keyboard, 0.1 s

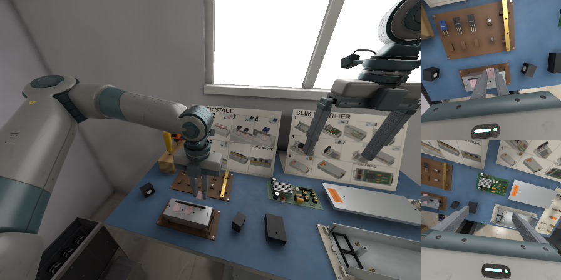R 320 210 285, 0 100 0, 99 0 -15, 128. L -34 398 304, 0 100 1, 97 0 -25, 21. Base. Camera 483, 0 53 85, 100 0 0

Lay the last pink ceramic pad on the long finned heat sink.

L> f6 s7 x8
